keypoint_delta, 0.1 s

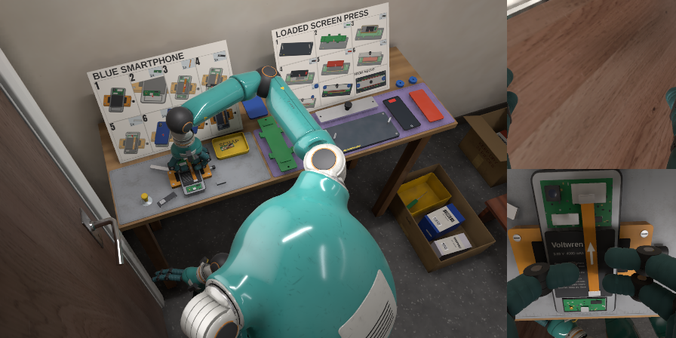R -187 1065 685, 1 100 0, 93 -1 36, 18, tips 0 -18 129, 12 18 130, -12 16 130. L -246 1309 376, -70 71 -11, 67 59 -45, 126, tips 0 75 145, 12 -74 147, -12 -74 147. Base. Camera 1903, 1 84 54, 100 -1 0

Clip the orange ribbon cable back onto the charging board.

R499500506504500501495500499t500500500i500499500m500501500 L500500500 B500500500
